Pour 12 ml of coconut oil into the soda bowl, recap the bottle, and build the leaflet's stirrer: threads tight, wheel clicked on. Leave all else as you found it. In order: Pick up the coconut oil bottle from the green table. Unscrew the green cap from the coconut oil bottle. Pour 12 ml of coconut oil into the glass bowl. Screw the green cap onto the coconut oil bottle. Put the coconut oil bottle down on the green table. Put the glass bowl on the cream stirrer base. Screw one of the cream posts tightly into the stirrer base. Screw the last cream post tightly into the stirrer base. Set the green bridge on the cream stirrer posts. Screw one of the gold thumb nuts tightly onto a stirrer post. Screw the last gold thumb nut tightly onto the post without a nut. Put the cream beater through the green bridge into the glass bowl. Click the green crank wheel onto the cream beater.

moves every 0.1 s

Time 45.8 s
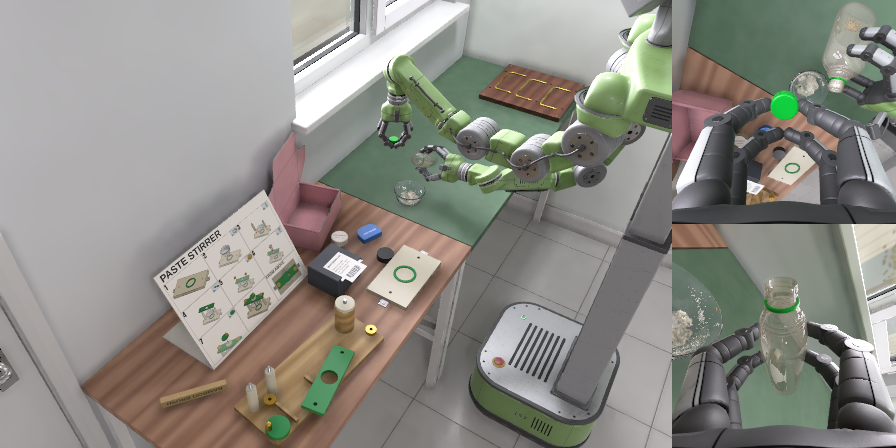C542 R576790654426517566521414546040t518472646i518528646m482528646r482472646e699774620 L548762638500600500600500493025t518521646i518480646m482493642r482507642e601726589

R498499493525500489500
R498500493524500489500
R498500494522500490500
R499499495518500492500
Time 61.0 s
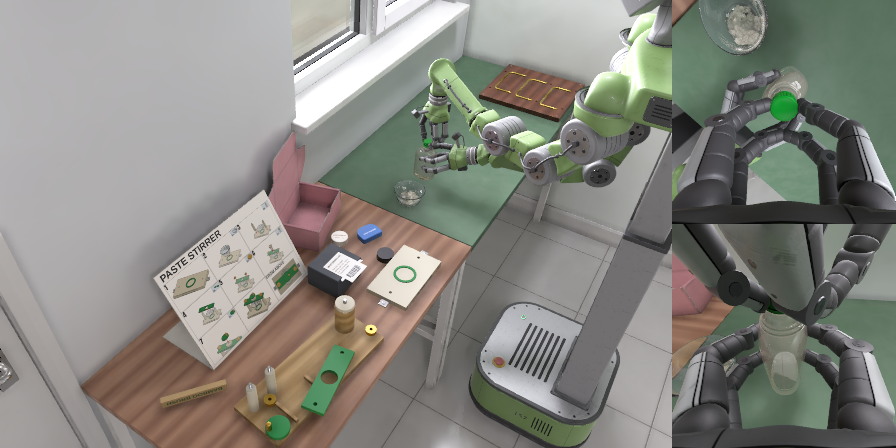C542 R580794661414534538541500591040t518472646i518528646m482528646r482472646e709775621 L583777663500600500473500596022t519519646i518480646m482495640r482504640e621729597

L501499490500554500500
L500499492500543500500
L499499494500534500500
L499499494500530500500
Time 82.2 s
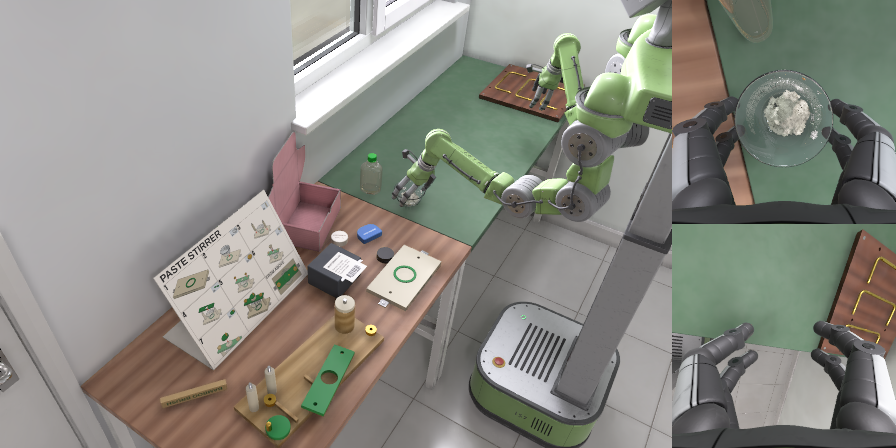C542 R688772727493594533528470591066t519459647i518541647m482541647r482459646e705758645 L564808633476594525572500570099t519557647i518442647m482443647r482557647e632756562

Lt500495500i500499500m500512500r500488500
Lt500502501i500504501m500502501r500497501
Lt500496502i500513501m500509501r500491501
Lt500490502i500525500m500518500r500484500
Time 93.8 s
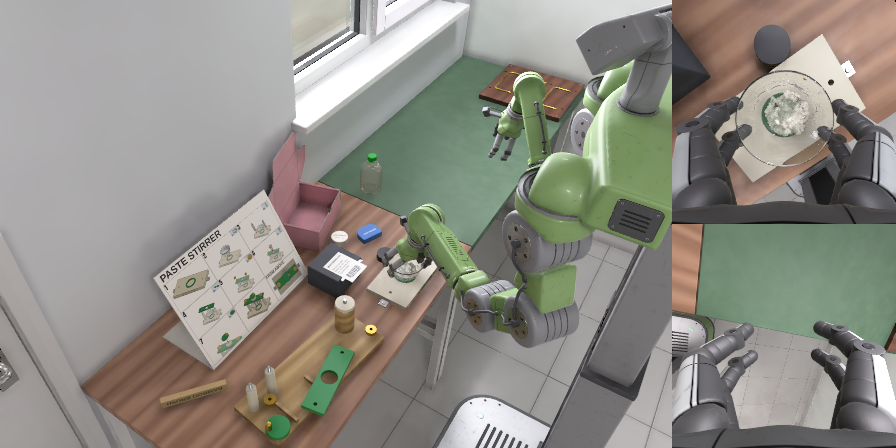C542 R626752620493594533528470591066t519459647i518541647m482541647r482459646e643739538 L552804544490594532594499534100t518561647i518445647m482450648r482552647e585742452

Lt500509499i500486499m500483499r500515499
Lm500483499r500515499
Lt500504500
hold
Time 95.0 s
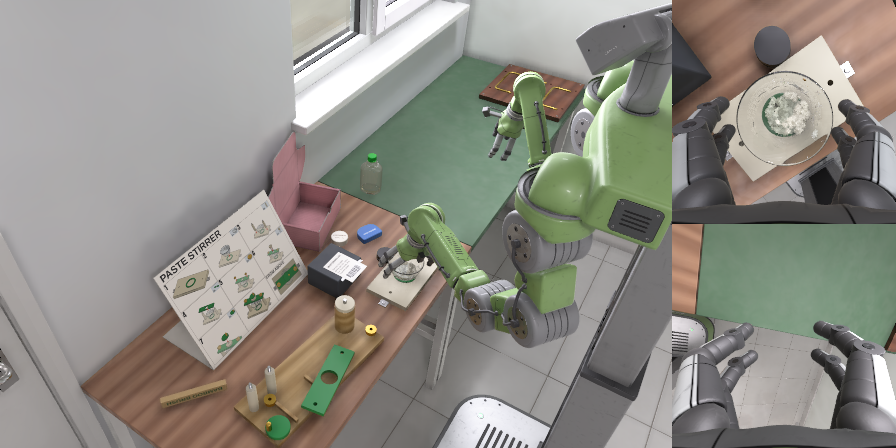C542 R626752620493594533528470591066t519459647i518541647m482541647r482459646e643739538 L552803544490594532594499533122t518569647i518431646m482431647r482569646e585742452

L500480498
L498475497500498499500
L496474493500494498500t500497500i500504500m500503500r500497500
L490476485500488496500t500492500i500509500m500508500r500491500
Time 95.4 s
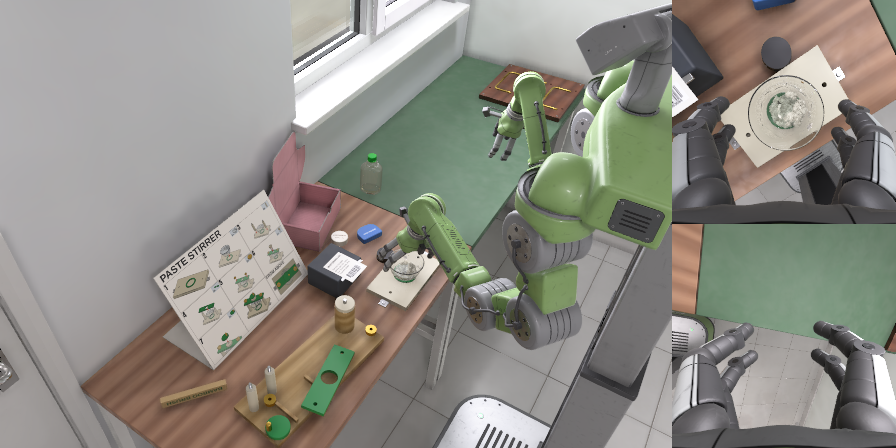C542 R626752620493594533528470591066t519459647i518541647m482541647r482459646e643739538 L551794543490594532593498537121t518568647i518432646m482432647r482568647e585740451

L483478478501481494500t500488500i500513500m500512500r500488500
L475482470501474491500t500490500i500512500m500511500r500488500
L470485464502470490500t500493500i500512500m500511500r500488500
L467487462503467490500t500496500i500513500m500511500r500488500
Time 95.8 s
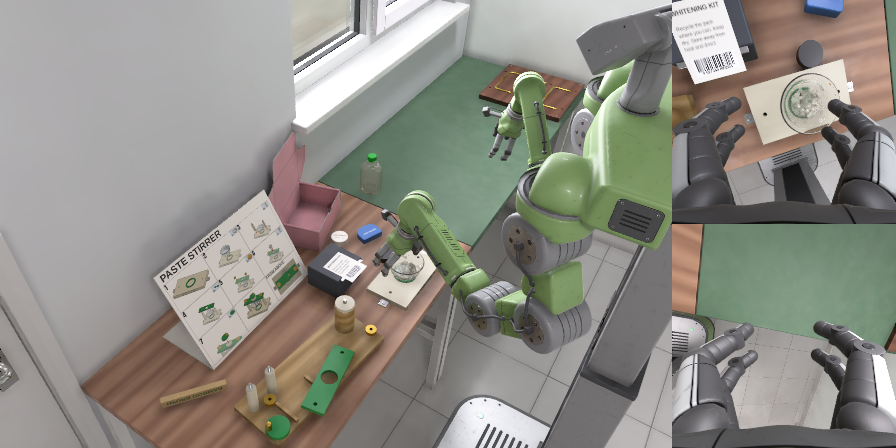C542 R626752620493594533528470591066t519459647i518541647m482541647r482459646e643739538 L542786532490595530575487565094t518556647i518446646m482445647r482554647e585739446

L466488462503466491500t500496500i500512500m500511500r500488500
L465490462503466492500t500494500i500512500m500511500r500488500
L464491462503466492500t500492500i500512500m500512500r500488500
L464491463504466493500t500491500i500512500m500512500r500488500
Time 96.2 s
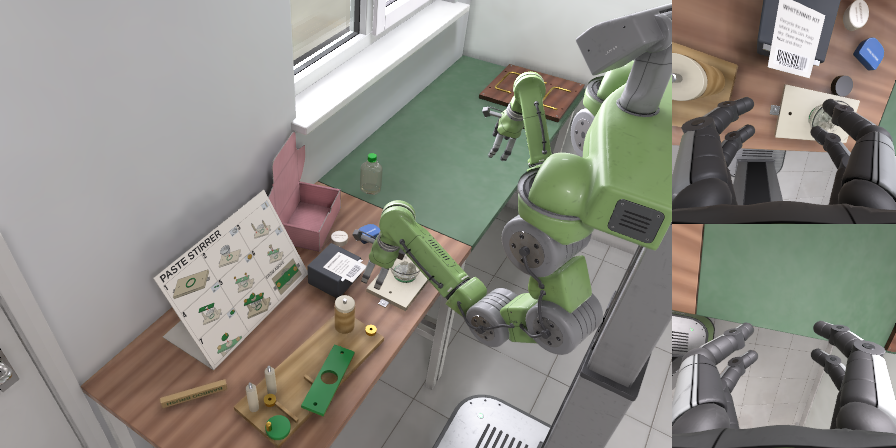C542 R626752620493594533528470591066t519459647i518541647m482541647r482459646e643739538 L527782517488595530534475591073t518549647i518460646m482458647r482540647e585739441

L463492464504466493500t500491500i500512500m500512500r500488500
L463494464503466493500t500491500i500510500m500512500r500489500
L462494464503466494500t500490500i500505500m500505500r500495500e491497500
L463496465503466494500t500488500i500504500m500506500r500496500e490497500
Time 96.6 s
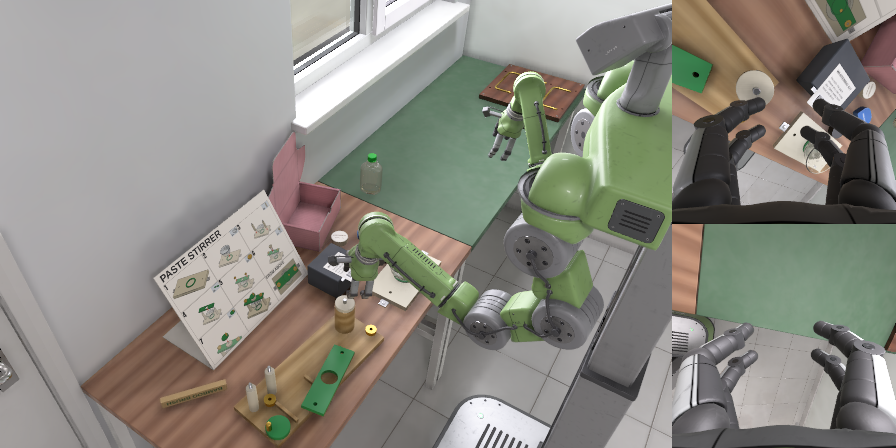C542 R626752620493594533528470591066t519459647i518541647m482541647r482459646e643739538 L512779502483594528485469594050t518538647i518472647m482471647r482528647e582739440

L462497466503465494500t500488500e487498502
L462498465503465494500t500498500i500507499m500508499r500493499e484498502
L462498465502466495500t500498500i500501500m500502500r500499500
L462500465502466495500t500497499i500502499m500503499r500497499
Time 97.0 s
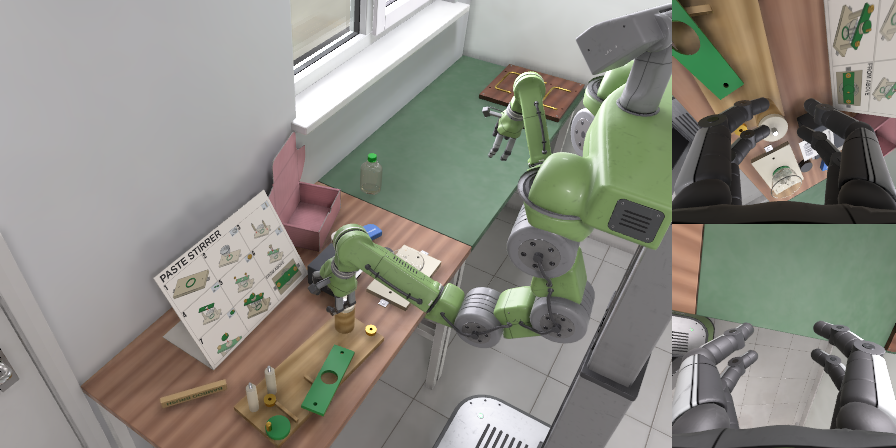C542 R626752620493594533528470591066t519459647i518541647m482541647r482459646e643739538 L496778488479595523440469573038t518530647i518476646m482476646r482524646e576738441

L463501465501465494500i500498500m500498500r500502500
L463502465501465492500t500497500
L463503464500465492500i500498501
L464505464499465491500
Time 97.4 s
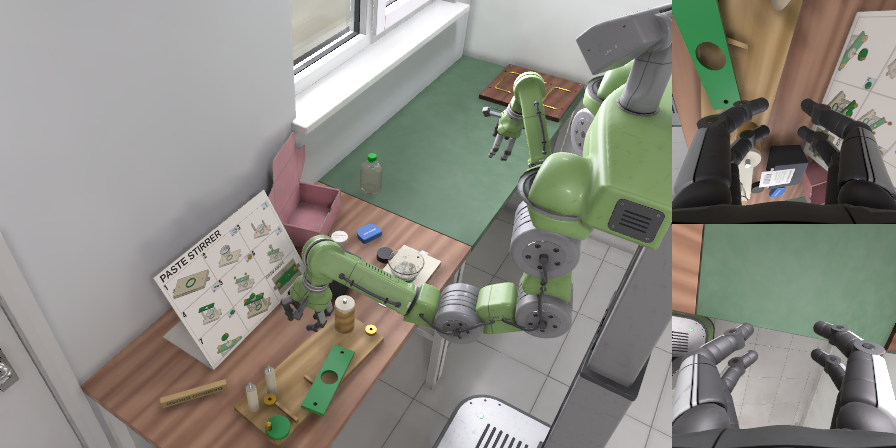C542 R626752620493594533528470591066t519459647i518541647m482541647r482459646e643739538 L480780474480597515409476534035t518526646i518475646m482475646r482525646e564736442

L465506463498465490500
L466506462498465489500
L469506463497467489500
L475506468497472490500
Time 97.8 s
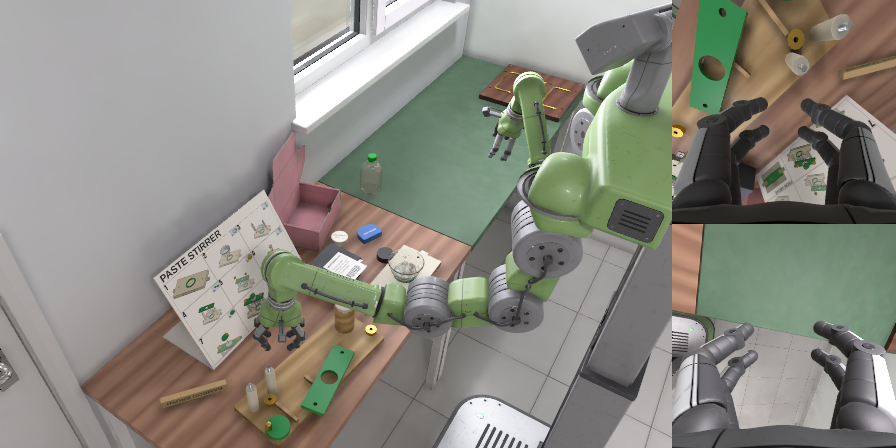C542 R626752620493594533528470591066t519459647i518541647m482541647r482459646e643739538 L467782460490599506401490492036t518526647i518474647m482474646r482526646e547729441

L481505475497478492500
L489503484498485495500
L494500490499492498500
L499500496499496500500
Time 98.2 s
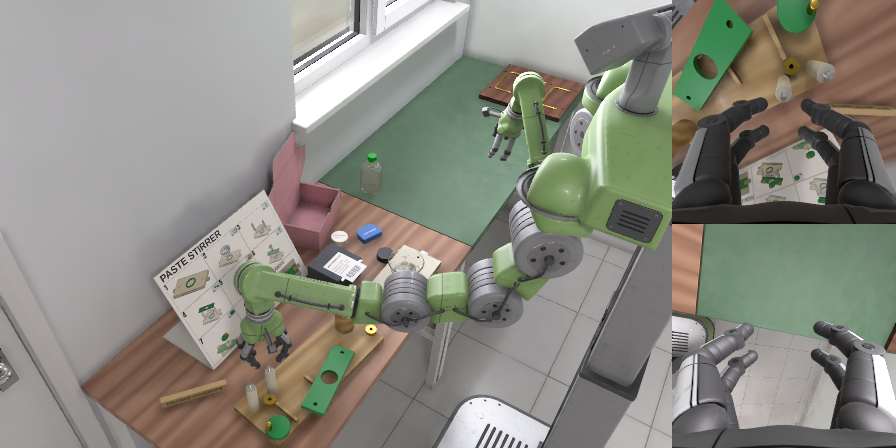C542 R626752620493594534528470591066t519459647i518541647m482541647r482459646e643739538 L460785451500600501406500465036t518526647i518474647m482474646r482526646e537724440

L500500498
L501499500
hold
hold
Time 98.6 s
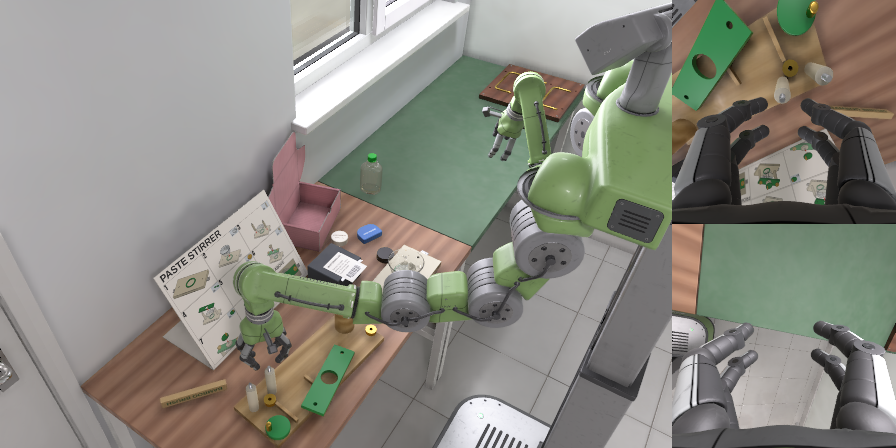C542 R626752620493594534528470591066t519459647i518541647m482541647r482459646e643739538 L460785451500600500407500463036t518526647i518474647m482474646r482526646e537725440

hold
hold
hold
L502499500
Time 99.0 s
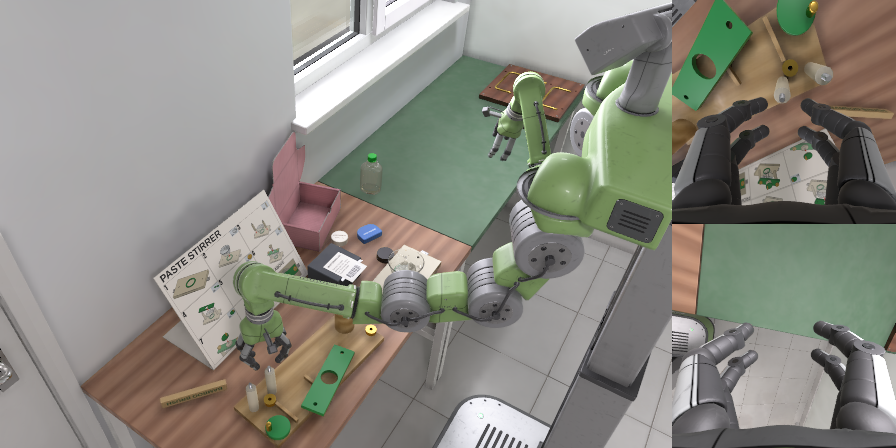C542 R626752620493594534528470591066t519459647i518541647m482541647r482459646e643739538 L460785451500600500407500463036t518526647i518474647m482474646r482526646e537725440

hold
L501499500
hold
hold
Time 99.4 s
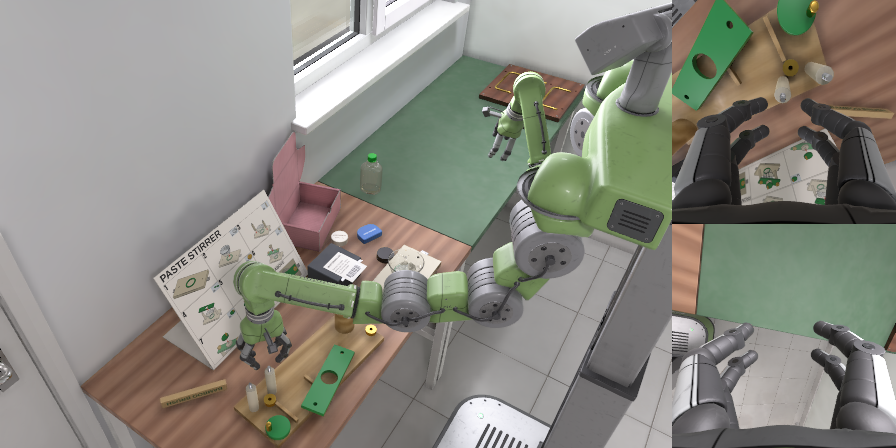C542 R626752620493594533528470591066t519459647i518541647m482541647r482459646e643739538 L460785451500600500407500463036t518526647i518474647m482474646r482526646e537725440

L502500500500504500500
L503501500500508500500
L504503501500514500500
L504506501500519500500
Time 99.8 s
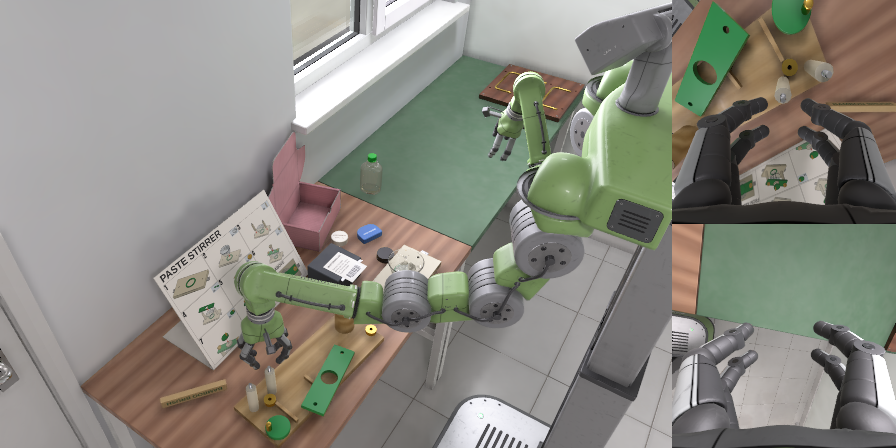C542 R626752620493594534528470591066t519459647i518541647m482541647r482459646e643739538 L461785451500600500404500473036t518526647i518474647m482474646r482526646e537725440

L504510501500520499500
L504514501500516500500
L503517501500510500500
L502518500
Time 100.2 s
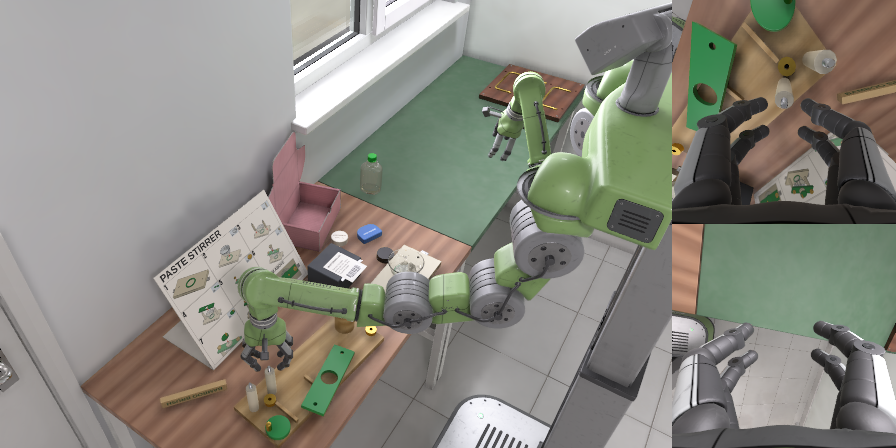C542 R626752620493594533528470591066t519459647i518541647m482541647r482459646e643739538 L462790452500600500400500494036t518526647i518474647m482474646r482526646e538726441

L500513499
L501508499t500497500i500503500m500502500r500498500
L501503499t500491500i500509500m500508500r500493500
Lt500494500i500506500m500505500r500495500
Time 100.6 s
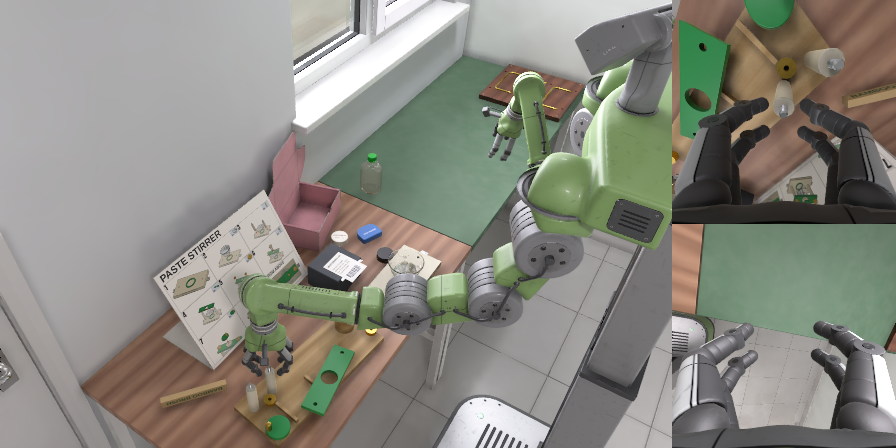C542 R626752620493594533528470591066t519459647i518541647m482541647r482459646e643739538 L462795452500600500400500496031t518523647i518476647m482476646r482524646e538727441

Lt500490497i500515495m500514496r500486496
L501499500t500498500i500502500m500501500r500499500
Lt500501500m500503501r500497501
Li500498501m500501502r500500502
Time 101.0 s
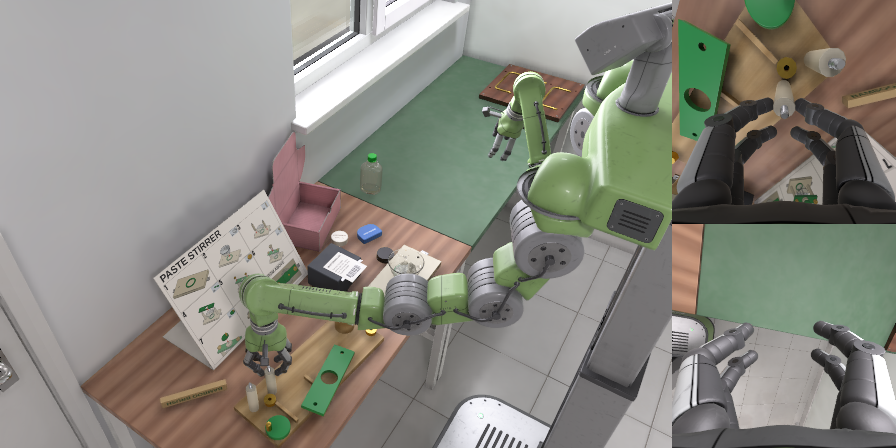C542 R626752620493594533528470591066t519459647i518541647m482541647r482459646e643739538 L462795452500600500400500496022t518519647i518481647m482483646r482517645e538728441

hold
Lt500488496i500517494m500514494r500486495
Lt500475489i500535482m500531482r500469483
Lt500466481i500546469m500540470r500459471
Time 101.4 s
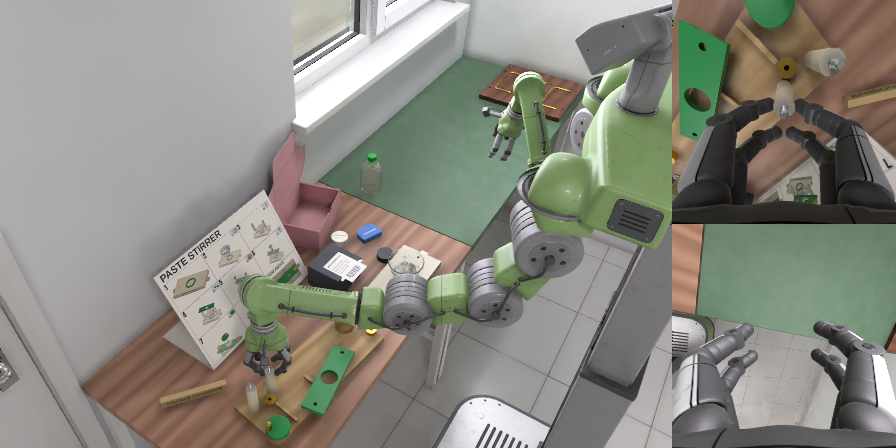C542 R626752620493594533528470591066t519459647i518541647m482541647r482459646e643739538 L462795452500600500400500496018t518517646i518483646m482495642r482506643e538728441

Lt500470483i500542473m500528480r500471480
Lt500472486i500539477m500525485r500475484
Lt500475488i500536480m500522488r500477487
Lt500476489i500535481m500521489r500479488
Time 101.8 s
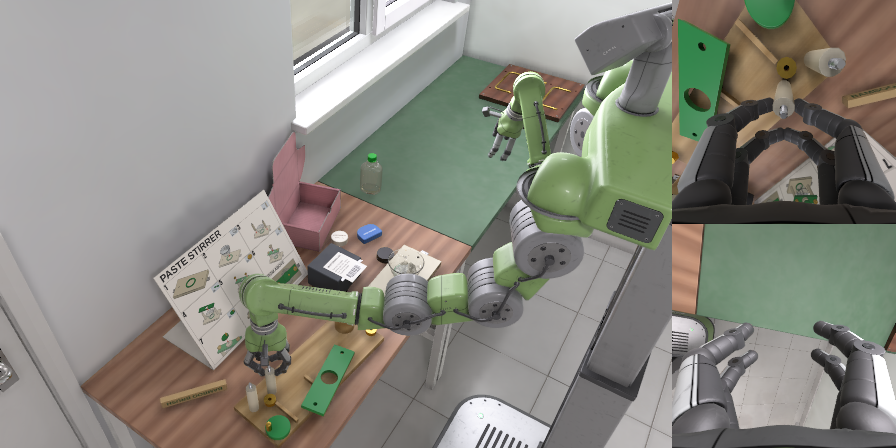C542 R626752620493594534528470591066t519459647i518541647m482541647r482459646e643739538 L462795452500600500400500496017t518516646i518483646m482496641r482505642e538728441

Lt500478490i500533483m500519490r500481490
L501496500t500479490i500531484m500517490r500482490
L501493500t500480491i500530486m500516491r500483491
L503488502501500501500t500481492i500528487m500515492r500485492
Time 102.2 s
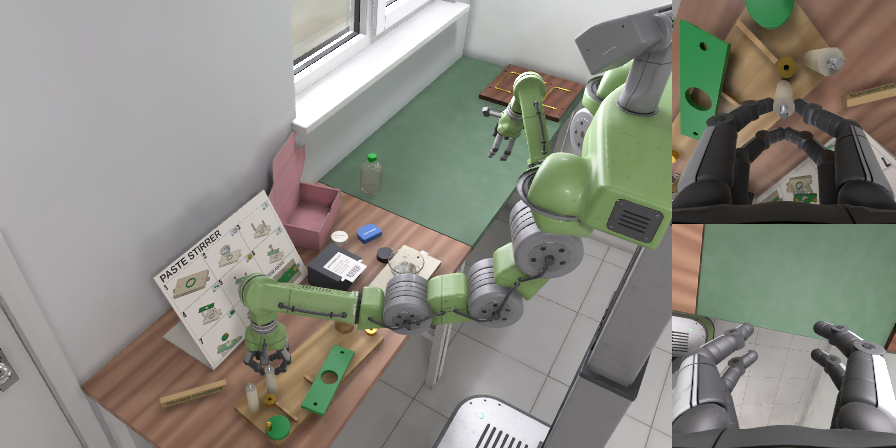C542 R626752620493594533528470591066t519459647i518541647m482541647r482459646e643739538 L462794452500600500400500496017t518516646i518483646m482496642r482506642e538727441

L507485505501498502500m500514493
L513483512501495504500t500482492i500527488m500513493r500486493
L520484521502491505500i500526488r500487493
L526487531503487507500t500483493i500525489m500512494r500488494
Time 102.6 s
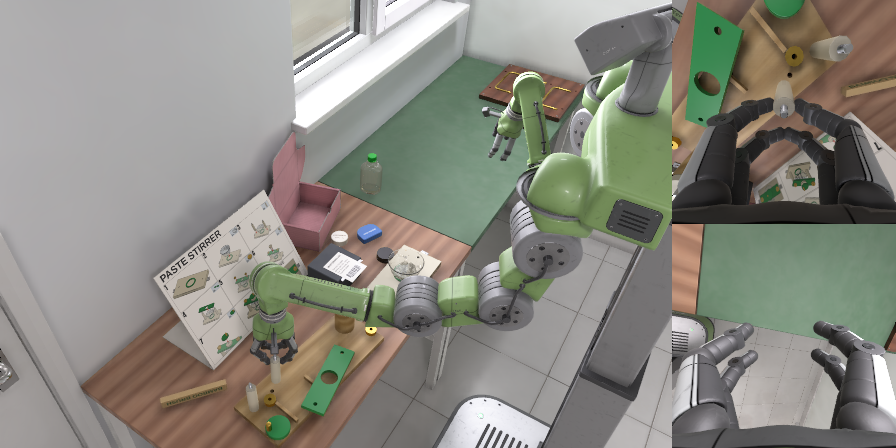C542 R626752620494594534528469591066t519459647i518541647m482541647r482459646e643739538 L465789455496600501400496491018t518516646i518483646m482495642r482506643e545730441

L530489538505484509500m500511494
L531490542507483509500t500484493i500524489
L530488543508483508500i500524490m500510495r500489495
L527487543509483507500
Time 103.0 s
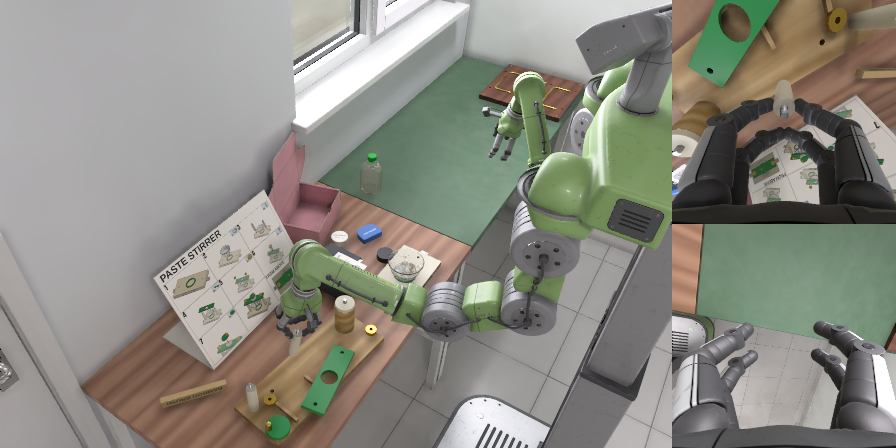C542 R626752620493594533528470591066t519459647i518541647m482541647r482459646e643739538 L478784474481598507407485466018t518517646i518483646m482495642r482506643e561738444

L525486543510483505500
L524485544511484503500
L523484545512484502500
L523484545512484500500
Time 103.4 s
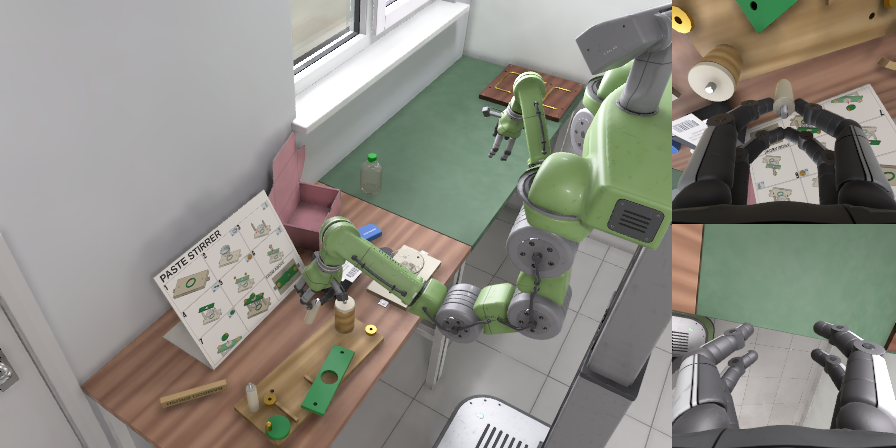C542 R626752620493594533528470591066t519459647i518541647m482541647r482459646e643739538 L487778490473595515418485445018t518517646i518483646m482495642r482506643e569741446

L522483545511484499500t500484494i500523490
L521482545510484497500
L521483545510484495500r500490495
L521483544510485493500t500485494i500522491m500509496
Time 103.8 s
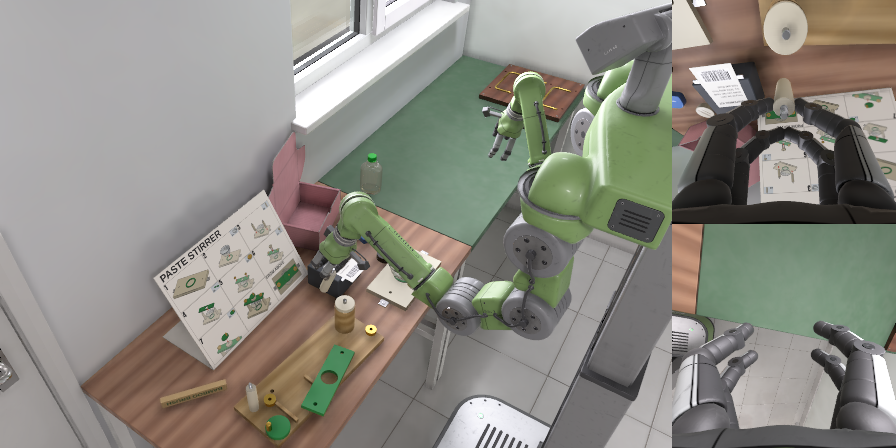C542 R626752620493594533528470591066t519459647i518541647m482541647r482459646e643739538 L495772509471593522432496426018t519517647i518483646m482495642r482506643e570740451

L522484545509485493500i500521491m500508496r500491496
L522484545508485492500t500486494i500520492m500507497r500492496
L523485544508485492500t500487495m500506497r500493497
L524487544507485492500i500519493
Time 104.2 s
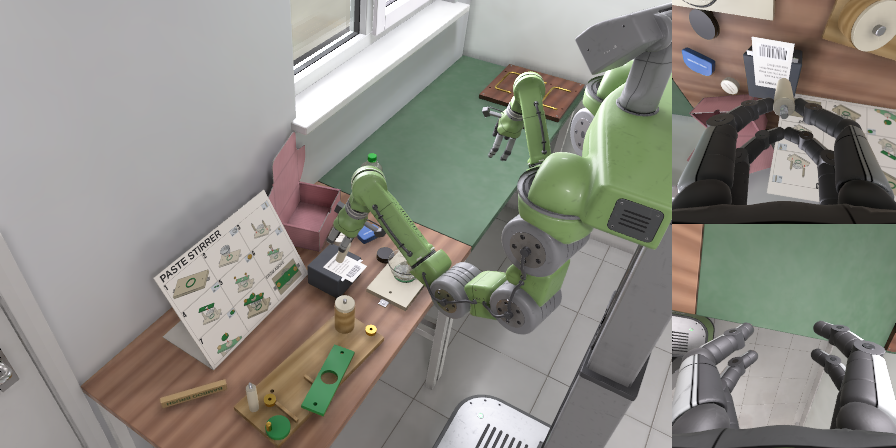C542 R626752620493594533528470591066t519459647i518541647m482541647r482459646e643739538 L506765530476593527453513413018t519517647i518483647m482495643r482506643e568738460

L526489544506485492500r500494497e498488525
L528492543505484491500i500518493m500506497e499487527
L530495541504484490500t500488495m500505498e500488528
L533501538501484489500e501489527
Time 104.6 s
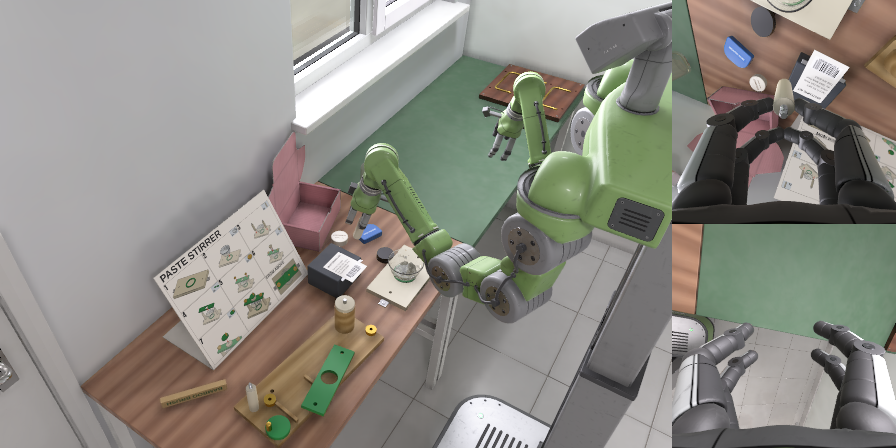C542 R626752620493594533528470591066t519459647i518541647m482541647r482459646e643739538 L517762549481594528476523406018t519517647i518482647m482495643r482507643e568733471

L536506534499484489500e503488527
L538513529498484489500
L539519522496484490500
L540525514495483490500
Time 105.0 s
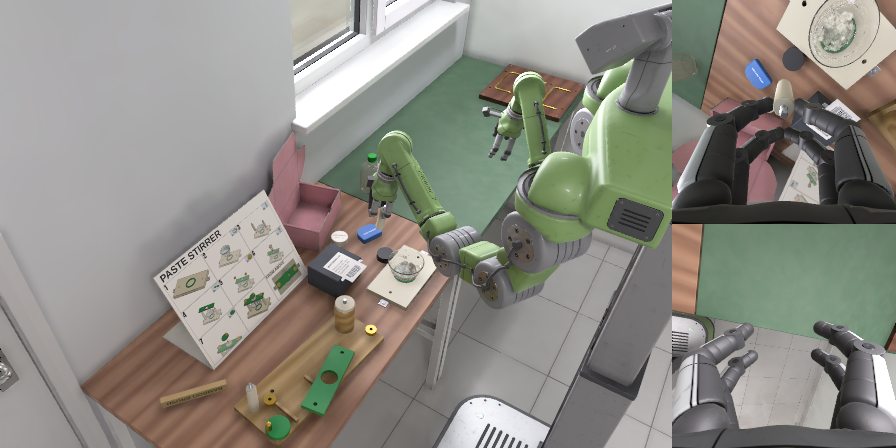C542 R626752620493594533528470591066t519459647i518541647m482541647r482459646e643739538 L533768561490597520502521402018t519517647i518482647m482495643r482507643e570729481

L540529508494483491500
L538533501492483492500
L535533497492484494500
L529531494492486495500
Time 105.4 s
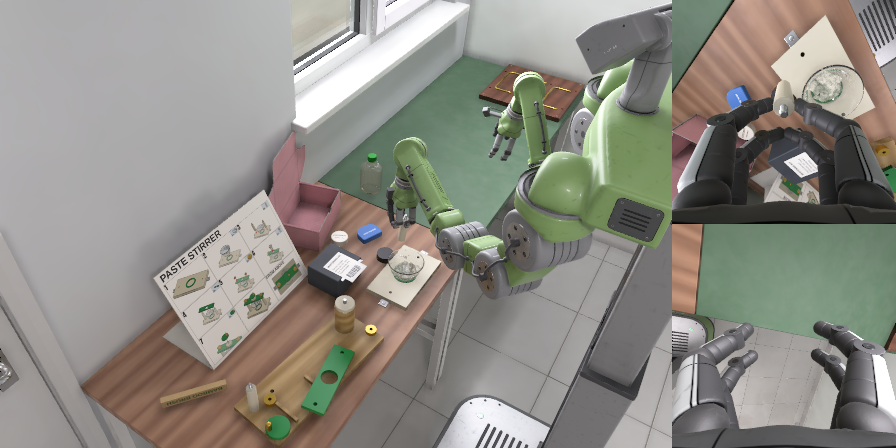C542 R626752620493594533528470591066t519459647i518541647m482541647r482459646e643739538 L547779563496600509525510404018t519517647i518482647m482495643r482507643e575730485

L523525493494489496500
L514515494496492497500
L508508496498496499500
L503502497499498500500
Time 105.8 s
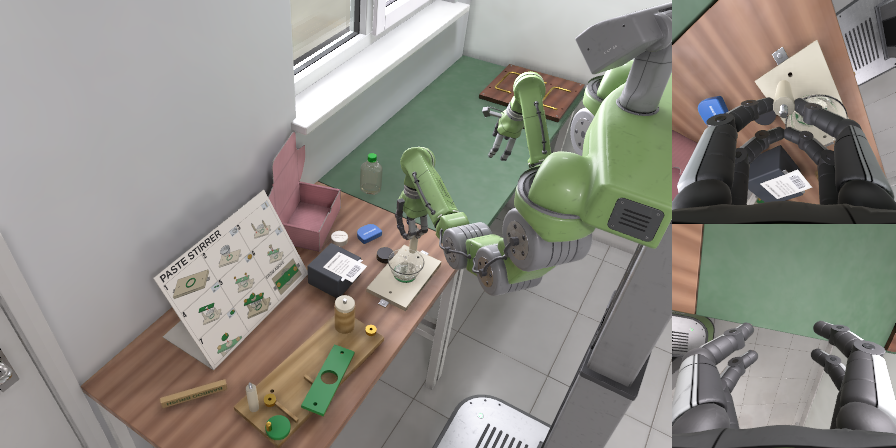C542 R626752620493594533528470591066t519459647i518541647m482541647r482459646e643739538 L555789561500600500539500408018t519517647i518482647m482495643r482507643e577731487

L501500498
hold
hold
hold
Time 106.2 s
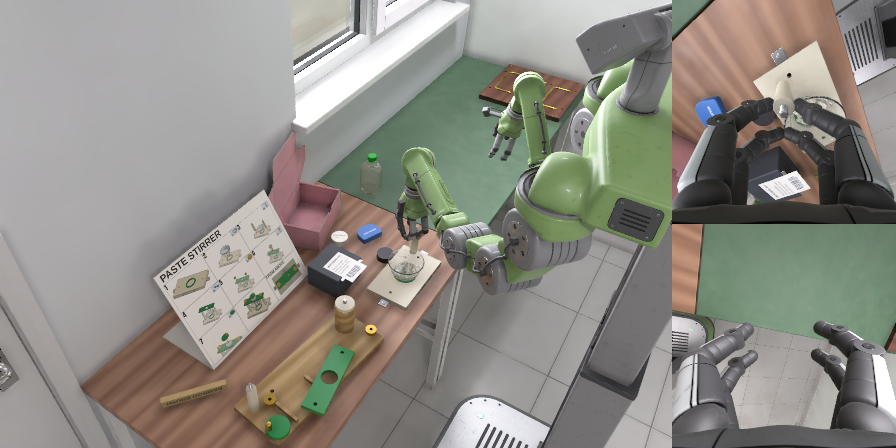C542 R626752620493594533528470591066t519459647i518541647m482541647r482459646e643739538 L556789561500600500540500408018t519517647i518482647m482495643r482507643e577731487

hold
hold
L500498498
hold
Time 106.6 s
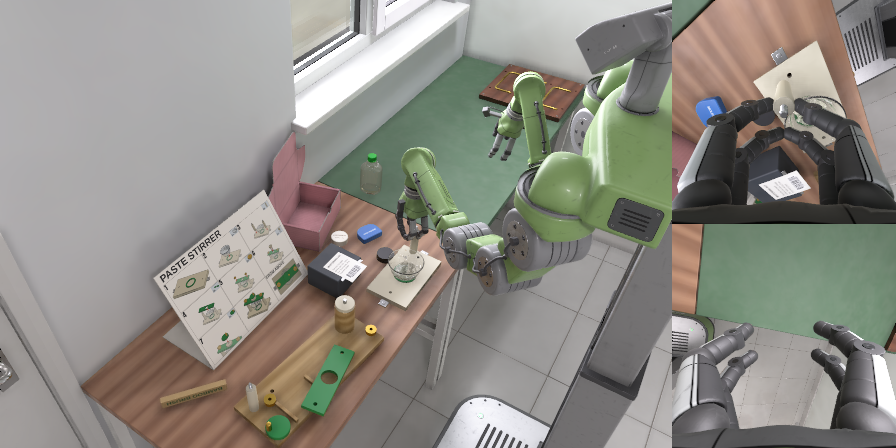C542 R626752620493594533528470591066t519459647i518541647m482541647r482459646e643739538 L556789561500600500540500408018t519517647i518482647m482495643r482507643e577731487

L500499498
L500499498
hold
hold
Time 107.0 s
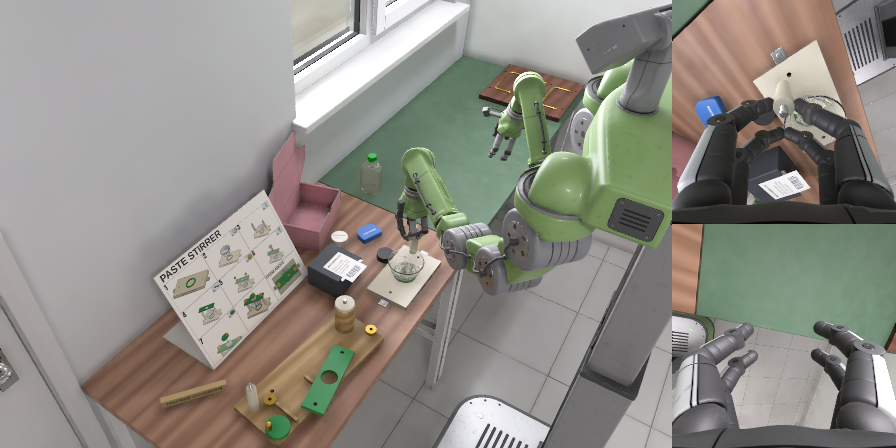C542 R626752620493594533528470591066t519459647i518541647m482541647r482459646e643739538 L555789561500600500540500408018t519517647i518482647m482495643r482507643e577731486

hold
hold
hold
hold
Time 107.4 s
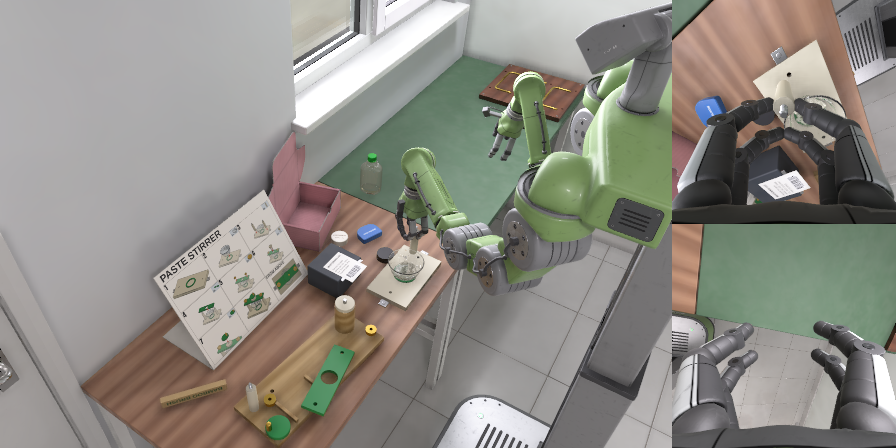C542 R626752620493594533528470591066t519459647i518541647m482541647r482459646e643739538 L555789561500600500540500408018t519517647i518482647m482495643r482507643e577731486

L502499498500498499500
L505500497500495499500
L509502496501491500500i500517494r500495498
L511504496501488500500
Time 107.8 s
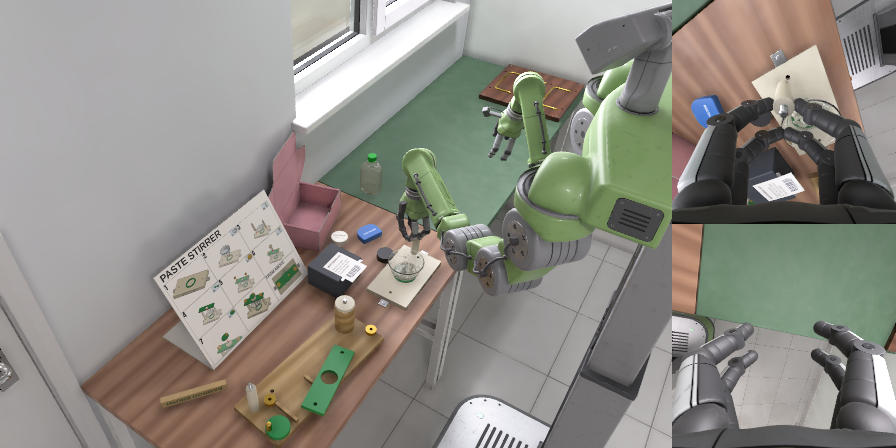C542 R626752620493594533528470591066t519459647i518541647m482541647r482459646e643739538 L557790560500600500546500411018t519517647i518482647m482495643r482507643e578732486

L511505496500489500500
L508506497500492499500
L505507497500495499500
L501506498
